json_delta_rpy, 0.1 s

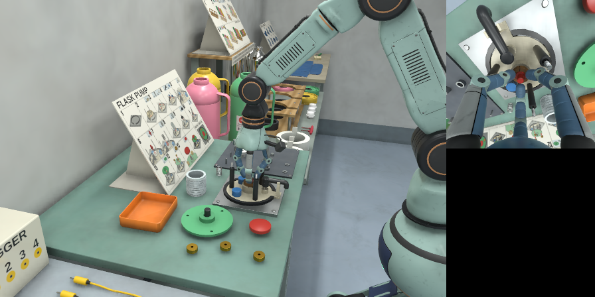R 412 -6 64, 1 0 -100, 81 59 0, 21, tips 0 -19 147, 16 9 147, -16 9 146. Base. Camera 222 915 568, 26 -87 -41, -96 -29 1

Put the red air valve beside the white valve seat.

{"arm": {"grip": 0.08, "thumb": {"thumb_x": 0.0, "thumb_y": 1.1, "thumb_z": 0.1}}}
